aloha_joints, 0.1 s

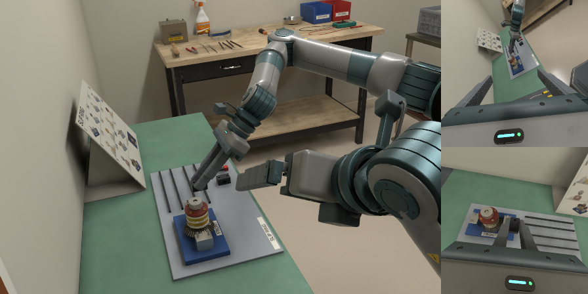R joints 112 72 -116 128 -130 65 74, 624 -410 122, 67 -9 -73, -12 -99 0, 26. L joints 75 24 -31 96 100 -91 132, 615 22 348, 2 -82 -57, -88 25 -40, 128. Torso joints 660. Base. Camera 863 439 685, -30 -83 -47, -92 38 -8
[1.302, 0.418, -0.546, 1.675, 1.753, -1.584, 2.308, 1.00, 1.950, 1.257, -2.027, 2.232, -2.262, 1.132, 1.289, 0.20, 0.660, 0.000, 0.000, 0.000]

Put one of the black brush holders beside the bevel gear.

[1.302, 0.418, -0.546, 1.677, 1.753, -1.584, 2.309, 1.00, 1.915, 1.180, -2.010, 2.176, -2.272, 1.121, 1.325, 0.14, 0.660, 0.000, 0.000, 0.000]
